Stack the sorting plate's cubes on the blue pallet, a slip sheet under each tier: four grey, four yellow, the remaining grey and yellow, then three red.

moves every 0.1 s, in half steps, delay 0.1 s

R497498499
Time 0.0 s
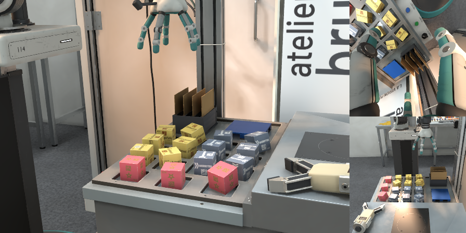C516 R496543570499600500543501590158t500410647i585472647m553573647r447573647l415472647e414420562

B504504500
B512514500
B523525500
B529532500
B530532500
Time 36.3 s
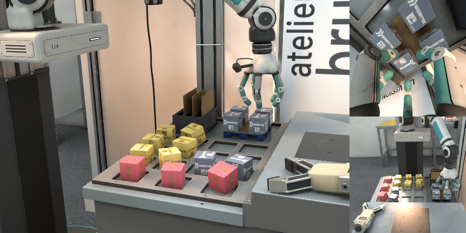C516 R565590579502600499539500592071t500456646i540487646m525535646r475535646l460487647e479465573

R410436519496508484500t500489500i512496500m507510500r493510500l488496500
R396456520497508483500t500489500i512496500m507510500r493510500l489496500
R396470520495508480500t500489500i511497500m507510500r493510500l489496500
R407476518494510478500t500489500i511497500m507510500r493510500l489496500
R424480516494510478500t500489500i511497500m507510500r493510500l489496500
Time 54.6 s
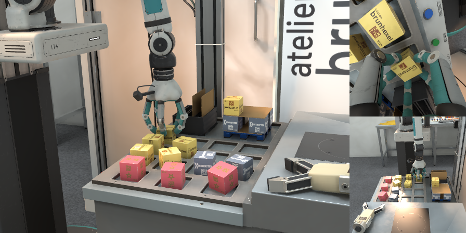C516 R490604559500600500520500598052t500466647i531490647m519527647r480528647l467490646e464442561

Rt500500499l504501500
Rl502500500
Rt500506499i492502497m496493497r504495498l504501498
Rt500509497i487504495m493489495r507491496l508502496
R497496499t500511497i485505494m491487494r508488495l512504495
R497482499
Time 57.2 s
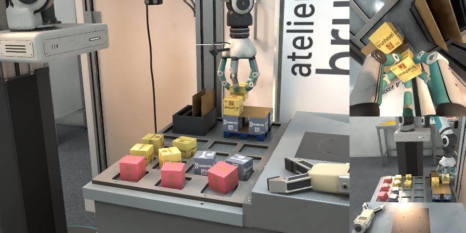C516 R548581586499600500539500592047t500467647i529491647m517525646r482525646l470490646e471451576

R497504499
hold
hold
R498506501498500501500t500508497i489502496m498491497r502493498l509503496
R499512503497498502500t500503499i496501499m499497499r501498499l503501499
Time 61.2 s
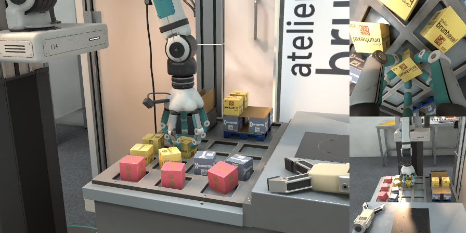C516 R504604530500600500557500582053t500467647i532490646m520529647r480529647l469490647e465447544

Rt500502499i499500499m499498499r501498499l502501499
Rt500506499i495502498m496493498r504493498l506502498
R499496498t500509497i491503496m493490496r507490496l512504496
R499482498t500510497i489504496m492489496r508489496l514504495
R504462500500498500500i489503496m493490496l513504495
R529442507500496500500m496491497r505490496
R560434512500492500500i488503495m498491497l512503495
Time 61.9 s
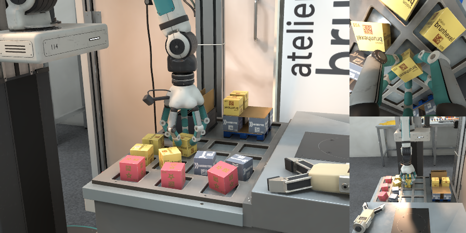C516 R504602530500600500557500582048t500468646i530490646m517527646r482527646l471491646e463445545

R589442511500490500500r501490496
R603456508502492499500
R608466512502492499500
R607468522500490500500m499491497r500489497l512502495
R598468543500490500500
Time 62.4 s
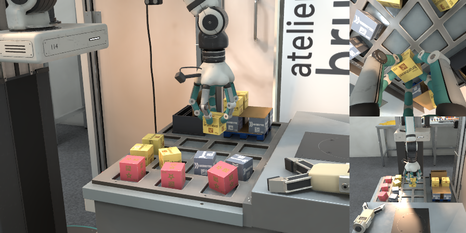C516 R528587533500600500551500586047t500468647i530490646m516526646r484527645l471491646e465445550

R587470561500492500500
R576470577501492497500m501491498l513503495
R567474586501492497500
R559484588502490499500
R554496579500492500500r500490497
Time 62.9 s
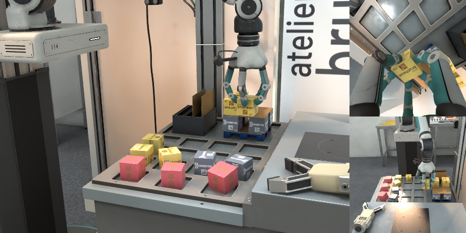C516 R551580550500600500543500590046t500468647i530490646m517525646r483526646l471490646e472452559

R535514549
R513526518501498497500
R500520500
Rm501492497r499490497
R497498499
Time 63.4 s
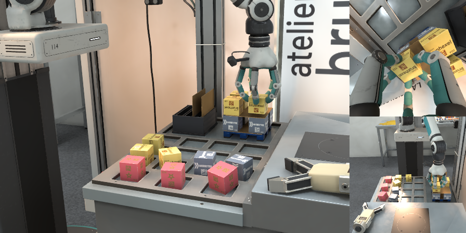C516 R559583562500600499539500592046t500468647i530490646m517525646r483526645l471490646e477459564

hold
Rt500507497i491502497m500495499r501494499l510502496
R498504501499498498500t500502499i497501499m500498500r500498500l504501499
R499510503t500499500i501500500m500500501r500501500l499500500
R498510501497498499500m501500500
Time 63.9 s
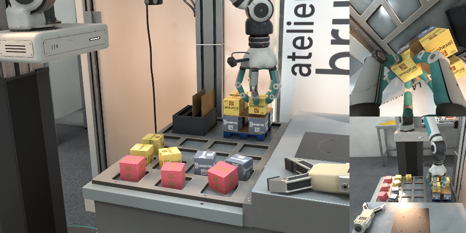C516 R559584562501600499539500592047t500467647i530490646m518525646r483526646l470490647e477459564

R499506498t500499500m501500500r499501500
Ri501500500m501501500l499499500
R497496499t500497500i503499500m502502500r497502500l497499500
R497482499t500493500i507497500m505506500r494506500l492497500
R495466499t500491499i508497500m507507500r493507500l492498500
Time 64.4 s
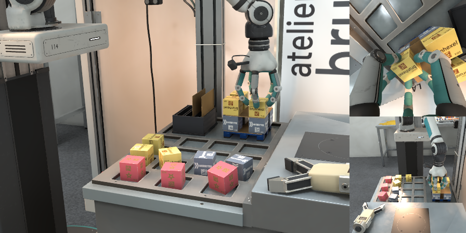C516 R560586562501600498538501592051t500465647i532490646m518527646r482528646l468489647e477460565

R474448492t500495499i506498500m505506500r495505500
R450440485502498499500
R423458477t500501500m501501500
R405486471501498502500r500500501
R399508468499496503500
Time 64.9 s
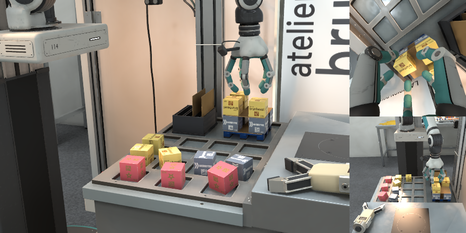C516 R550575559502600499537500593068t500458646i540487646m525534646r475534646l460487647e469447563

R399514468
R398516471501498502500
R398516471501498502500
R397518469501496502500
R397518469
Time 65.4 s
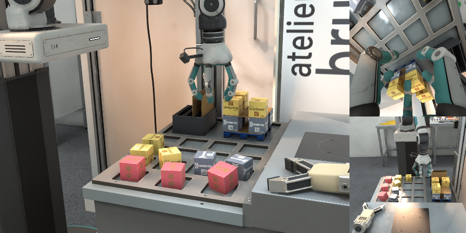C516 R526578552501600499535500594068t500458646i540487646m525534646r475534647l460487647e458436559

R398518471500498500500
R398518471500498500500
R400520470
R402526469499498503500
R411540473499496503500
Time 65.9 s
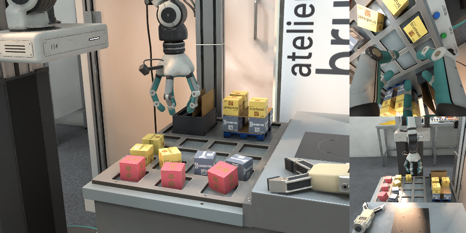C516 R497584544501600500533499594068t500458646i540487646m525534646r475534647l460487647e450431554

R425552478
R455548486
R483536494
R496520500
hold
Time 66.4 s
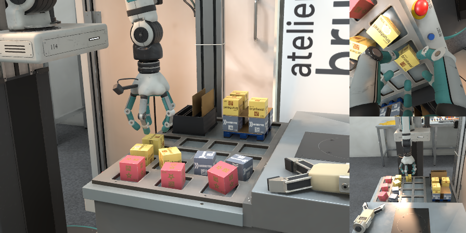C516 R482595539500600500531500595068t500458646i540487646m525534646r475534647l460487647e454435548

R497498499
hold
R499500498t500501501i499500501r501498500l502501500
R500512500t500504500i496501500m497497500r503495499l505502499
R500524500t500505500
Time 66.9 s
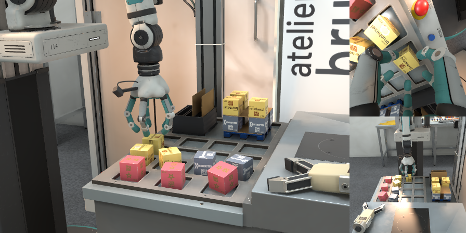C516 R481596539500600500531500595068t500458646i540487646m525534646r475534647l460487647e455436548

R499528498t500506500i495502500m498497501r503496500l505501500
R499526498t500505500i496502500m498496500r503497500l504501500
R497520499t500505500i496502500m498496500r503497500l504501500
R497512499t500505500i495501500m497496500r503496500l505501500
R499504498t500501500i495501500m497496500l504501500
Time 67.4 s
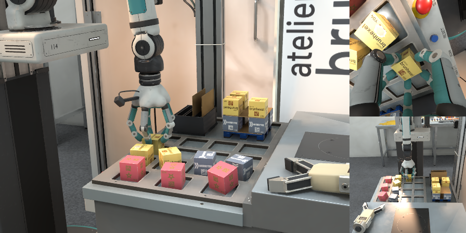C516 R482603539500600500531500595054t500466647i534489646m522529647r480528646l467489646e460441546

R497502499i495501500m500501500r499500500l504501500
R497502499t500502500i499500500m499498500r500498500l501500500
Rt500506498i495502498m497495498r503494498l505502498
Rt500509497i491503496m494490496r507490496l510503496
Rt500511496i488504495m493488495r508488495l512504495
Rr507489495
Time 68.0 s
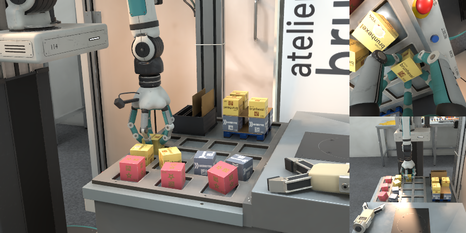C516 R482604539500600500531500595050t500468647i530490646m519528647r481527647l470490646e461442546

Ri489503496m494490496
R497490499
R498474501
R509452504
R525428511500502500500
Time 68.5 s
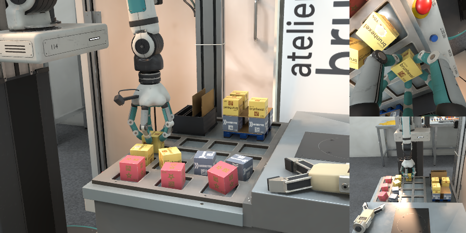C516 R482601539500600500531500595048t500468647i530490646m519527646r482526646l470491646e459440547

R548422516
R572432521500502500500
R587446524
R595456526502502499500m495490496r505489495l512502495
R598462527502502499500
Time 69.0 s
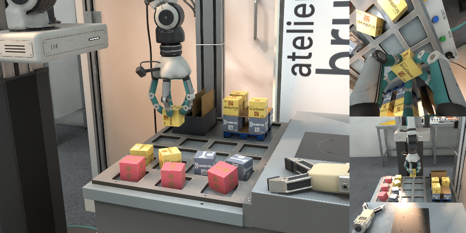C516 R499583544500600499533501595048t500468647i530490646m519527646r482526646l470491646e451431555

R597464525502502499500
R596464528500502500500
R595462533500504500500
R593462542
R588462549502502499500
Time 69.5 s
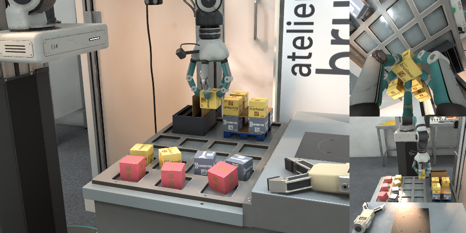C516 R526574553500600499535501594048t500468647i530490646m519527646r482526646l471490646e457435560

R583462556502502499500m496490496r504489496l511502496
R582462559
R583464561501502497500
R583468561
R577490555502502499500
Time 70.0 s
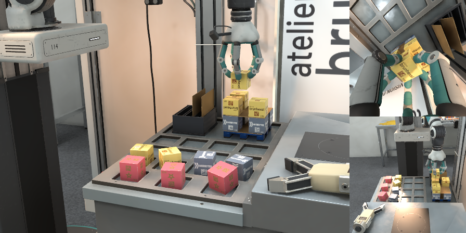C516 R547565566500600500537500593048t500468647i530490646m519526646r482526646l471490646e464442567

R570530546500502500500
R556566533500502500500i488502495r504490496
R541582523501502497500
R523574512501502497500
R509554504
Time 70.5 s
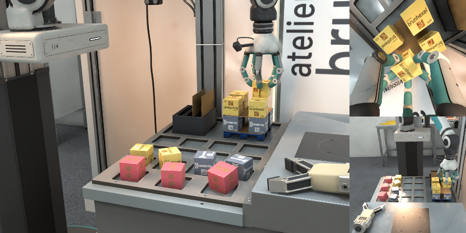C516 R565577578500600499538501592048t500468647i530490646m519526646r482526646l471490646e477460572

R502530499
R499510498
Rm497491497l512502495
hold
hold
R498504501t500505498i494501498m498495499r502495499l506501498
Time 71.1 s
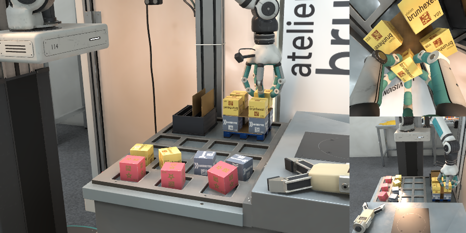C516 R566583578500600500539500592048t500468647i530490646m519526646r482526646l471490646e480465572

R501510502498500501500t500501500i499500500m499500500r500499500l500500501
R501508502t500499500i501500500m500501500r500501500l499500500
R498504501m501500500
Rt500499499m501500499r499500499l500500499
R496496498i501499500m501501500r499501500l499499500
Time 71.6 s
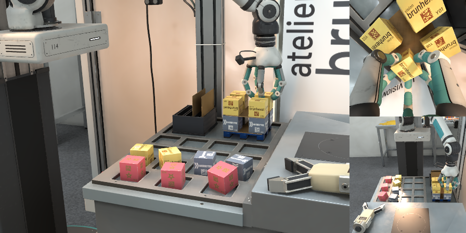C516 R566586579500600499539501592052t500466647i532490647m519528647r482527646l469490646e481467573

R497482499t500495500i505498500m503504500r496504500l495498500
R496466500499500498500t500491500i509497500m506507500r494507500l491497500
R480442502498502492500t500489500i511497500m507509500r493509500l489497500
R462424506497504486500t500490499i511497500m508510500r493509500l489497500
R437426511496508481500t500490500i511497500m507510500r493509500l489497500
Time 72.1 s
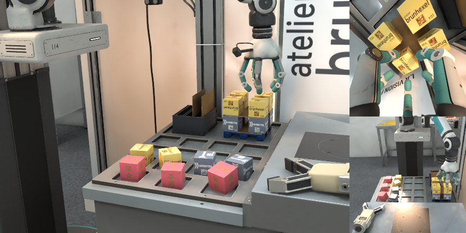C516 R564577579503600498540501592071t500455647i541487647m525535646r475535646l460487646e478461573

R414446514496508481500t500490500i511496500m507510500r493510500l489496500
R401468517495508480500t500489500i512496500m507510500r492510500l488496500
R401484517495510480500t500489500i512496500m507510500r492510500l488496500
R416492513494510478500t500489500i512496500m507510500r493510500l488496500
R436496509495510475500t500489500i511497500m507509500r493510500l489496500
